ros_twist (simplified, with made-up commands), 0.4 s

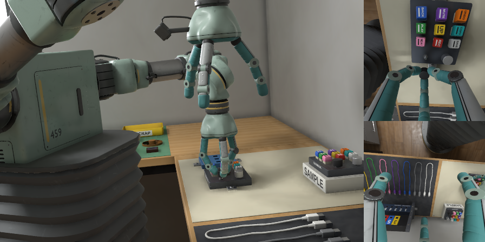R 452 -17 286, 0 0 -100, 0 100 0, 142, tips 0 -82 147, 71 41 147, -71 41 147. L 365 254 54, 0 0 -100, 52 85 0, 17, tips 0 16 146, 14 -8 146, -14 -8 146. Base. Camera 662 -716 374, -37 91 -18, 93 36 -9

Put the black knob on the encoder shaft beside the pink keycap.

right_twist: {linear: {x: 0.000, y: 0.000, z: 0.000}, angular: {x: 0.00, y: 0.00, z: 0.00}}
right_gripper: {position: 0.142}
right_thumb: {thumb_x: 0.000, thumb_y: 0.000, thumb_z: 0.000}
right_index: {index_x: 0.000, index_y: 0.000, index_z: 0.000}
right_middle: {middle_x: 0.000, middle_y: 0.000, middle_z: 0.000}
left_twist: {linear: {x: -0.013, y: 0.035, z: -0.004}, angular: {x: 0.00, y: 0.00, z: 0.00}}
left_gripper: {position: 0.002}
left_thumb: {thumb_x: 0.000, thumb_y: 0.000, thumb_z: 0.000}
left_index: {index_x: 0.000, index_y: 0.000, index_z: 0.000}
left_middle: {middle_x: 0.000, middle_y: 0.000, middle_z: 0.000}
cmd_vel: {linear: {x: 0.000, y: 0.000}, angular: {z: 0.000}}
